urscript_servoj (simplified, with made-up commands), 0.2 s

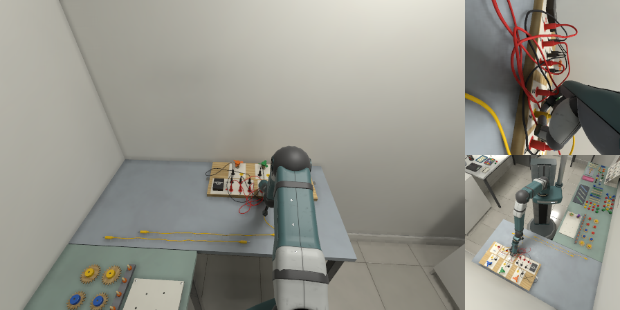R joints 27 65 96 -39 -56, 636 -320 33, 22 -67 -71, 97 24 7, 0, tips 15 36 106, 18 57 109, 7 45 63. Torso joints 710. Base. Camera 17 142 873, 72 -29 -63, -37 -93 0
servoj([0.4766, 1.1328, 1.6671, -0.6772, -0.9746])
rq_move(255)
set_thumb([0.015, 0.036, 0.106])
set_index([0.018, 0.057, 0.109])
set_middle([0.007, 0.045, 0.063])
set_torso([0.710])
set_base([0.000, 0.000, 0.0000])

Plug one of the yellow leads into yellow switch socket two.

servoj([0.4778, 1.1216, 1.6737, -0.6690, -0.9808])
set_thumb([0.021, 0.063, 0.087])
set_index([0.025, 0.031, 0.087])
